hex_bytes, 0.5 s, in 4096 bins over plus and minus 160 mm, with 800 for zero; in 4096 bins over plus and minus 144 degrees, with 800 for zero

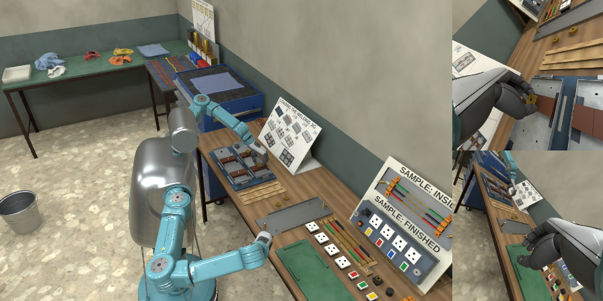R 102 1007 791, 12 97 23, 43 -26 87, 22, tips 15 29 124, 22 65 125, 4 65 125. L 142 1134 1483, 0 100 0, -96 0 27, 17, tips 13 -31 124, 25 -63 125, 6 -62 124. Base. Camera 1198, -2 57 82, 100 4 0

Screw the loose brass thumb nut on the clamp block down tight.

800800800800800800C518008008008008008008008008007F87F97F88037FAA3DF9780D7F87FE800800800800800800800800800
